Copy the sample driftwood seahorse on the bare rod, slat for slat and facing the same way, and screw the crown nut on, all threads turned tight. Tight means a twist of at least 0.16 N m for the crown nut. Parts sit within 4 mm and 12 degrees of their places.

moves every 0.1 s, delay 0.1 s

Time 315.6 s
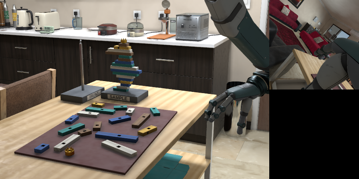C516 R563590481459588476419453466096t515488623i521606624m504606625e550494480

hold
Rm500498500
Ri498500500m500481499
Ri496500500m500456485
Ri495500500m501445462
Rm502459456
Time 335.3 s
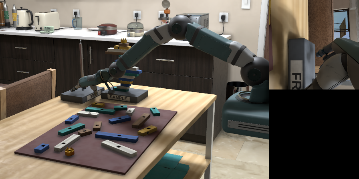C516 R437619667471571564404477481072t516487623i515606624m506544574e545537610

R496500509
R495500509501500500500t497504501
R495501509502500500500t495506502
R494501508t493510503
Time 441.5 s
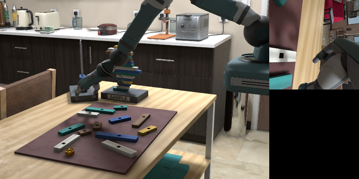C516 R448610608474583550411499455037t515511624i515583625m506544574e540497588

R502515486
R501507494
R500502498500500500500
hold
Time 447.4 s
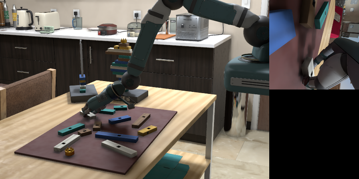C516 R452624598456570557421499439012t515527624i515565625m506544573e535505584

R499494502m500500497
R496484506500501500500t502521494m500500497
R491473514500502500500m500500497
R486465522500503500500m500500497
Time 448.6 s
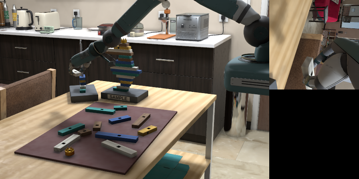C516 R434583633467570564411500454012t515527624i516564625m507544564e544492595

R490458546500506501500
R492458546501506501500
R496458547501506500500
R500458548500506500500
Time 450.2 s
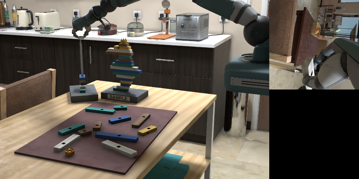C516 R434552678479569569403496475012t515527624i516564625m507545562e548495611

R500515500
R500516500
R500514500
R500511500
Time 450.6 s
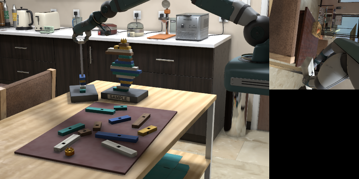C516 R434558678479569569403496475012t515527624i516564625m507545562e548497611

R500507500
Rt504521493
hold
hold
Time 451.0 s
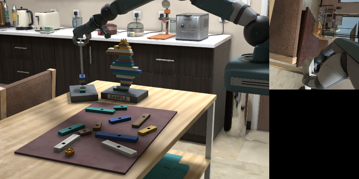C516 R434560678479569569403496475012t516528624i516565625m507545562e547498611

R499519500
R500538500
R499546500
R500543500
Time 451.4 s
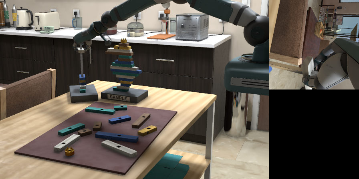C516 R434573678479569569403496475012t517528624i516565625m507545562e545503613

R500543500t500520494
R499543500
R499543500
R500541500
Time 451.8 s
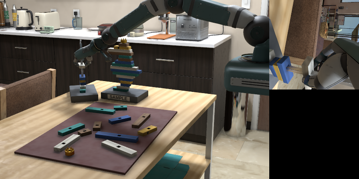C516 R434590678479569569403496475012t517528624i516565625m507545562e542511614

R500527500
R500512500
hold
R499503500
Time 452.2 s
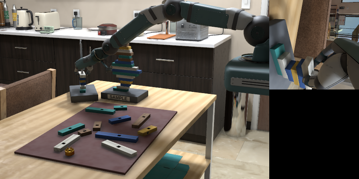C516 R434599678479569569403496475012t516528624i516565625m507545562e541519615

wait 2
Rt502515496i502486496
Rt501505499i501495499
Rt500499500i500501500
Rt500497500i500503500
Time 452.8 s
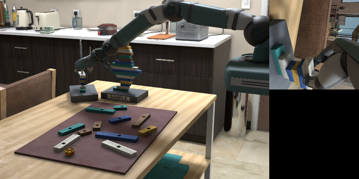C516 R434599678479569569403496475013t515527624i516565625m507545562e540519615

Rt500495500i500505500
R500499500t500483500i500517500m500499505
Rt500484500m500498507
Rt500489500i499511500m500499508
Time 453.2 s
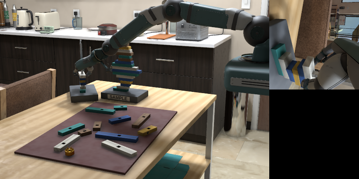C516 R434600678479569569403496475029t515516624i516577626m507544565e540519615

Rm500500506
Rm500500505
hold
hold
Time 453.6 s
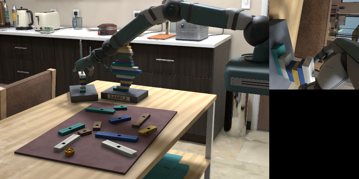C516 R434600678479569569403496475039t515509624i515584625m507543574e540519615

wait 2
R500499498
R503495491499499500500
R506492481
R510491471499498500500
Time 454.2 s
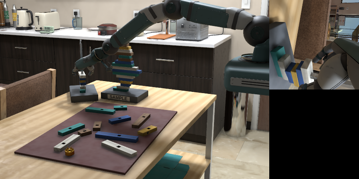C516 R435598674478570568404496474039t515509624i515584625m507543574e541514613

R514492464498497499500
R518494456497496498500
R521498450496496498500
R523503448495497498500
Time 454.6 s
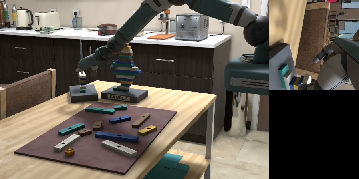C516 R443595655476572565405496469039t515509624i515584625m507543574e544499606

R524507449495497497500
R524511450495497497500
R525514451495497497500
R525518452495497496500
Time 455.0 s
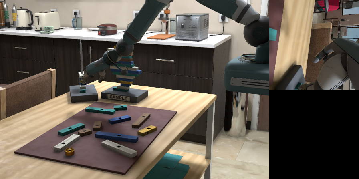C516 R454600633475578558407497464039t515509624i515584625m507543574e546490598

R523521454494497496500
R520523460495497496500
R517524468496498497500
R512524478497499498500
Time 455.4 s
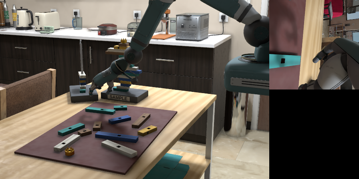C516 R463610616477583552408499461039t515509624i515584625m507543574e545489592

R506520486498499499500
R502512493
hold
R500500499
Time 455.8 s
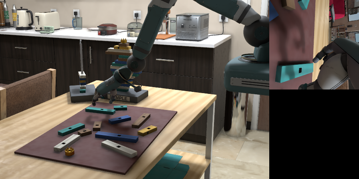C516 R465616612478584550408499460039t515509624i515584625m507543574e543492591

hold
R500501500
R501508500
R501516500
R501518500
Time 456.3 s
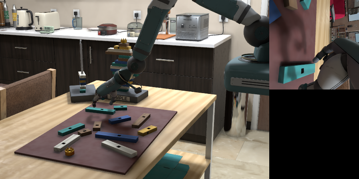C516 R465619612478584550408499460039t515509624i515584625m507543574e541495592

R500515500
R500509500
hold
hold
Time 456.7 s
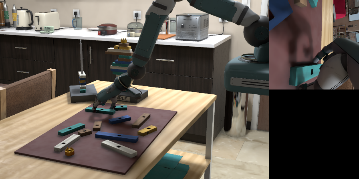C516 R465623612477584550408499460039t515509624i515584625m507543574e540498592

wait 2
Rt500506500i500494500
Rt500512500i500488500
Rt500512500i500488500
Rt500510500i500488500
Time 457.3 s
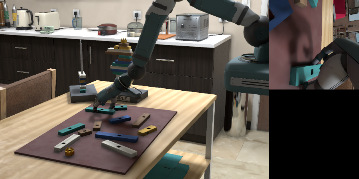C516 R465623612477584550408499460028t515517624i515576626m507543574e540498592

Rt500508500i500494500
Rt501501500i501495499
Rt501510497i502487496m500500498
Rt502519494i503478492m500500497
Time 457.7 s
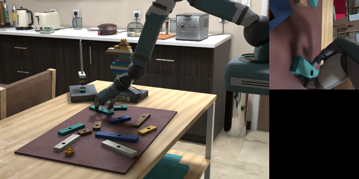C516 R465623612477584550408499460017t515523624i515568625m507543574e540498592

Rt501518495i502483495m500500497
Rt501519495i502483495m500500497
R500500500500500499500t501517495m500500497
Rt501515496i502485495m500500497
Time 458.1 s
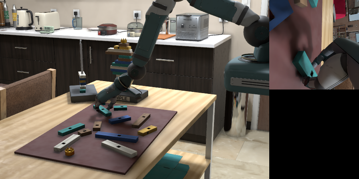C516 R465623612478584550408500460012t515526624i515564625m507543569e540498592

Rt501512497i502487496m500500497
Rt501510498i502489497m500500497
Rt500508498i501491498m500500497
Rt500505499i501494499
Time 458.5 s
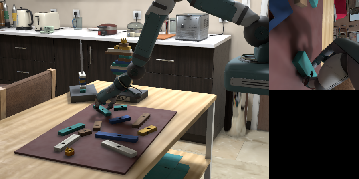C516 R465623612478584550408500460012t516526624i515564625m507543566e540498592

Rt500502500i500498500m500500501
Rt500499500i500501500
Rt500497500i500503500m500500502
hold
hold
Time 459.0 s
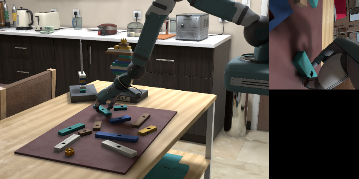C516 R465623612478584550408500460016t515524624i515566625m507543567e540498592

Rt500501500i500502500m500500501
Rt500500501i500503500m500499503
Rm499500505
Rm499500505
Ri500501500m500501503
R500500500501499501500m500500502
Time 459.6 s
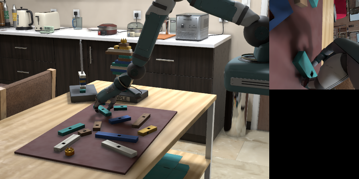C516 R465623612478584550408500460018t515523625i515570625m506543571e540498592

R501500499504497503500m500501502
R503501499508494504500
R503501499510492505500
R502501499510493505500
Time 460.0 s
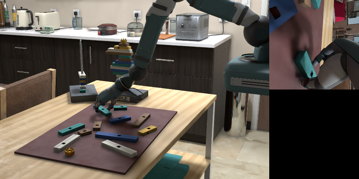C516 R465623612473580554410499456019t515523625i515571625m506543574e539499592

R501501500506496503500
hold
hold
hold
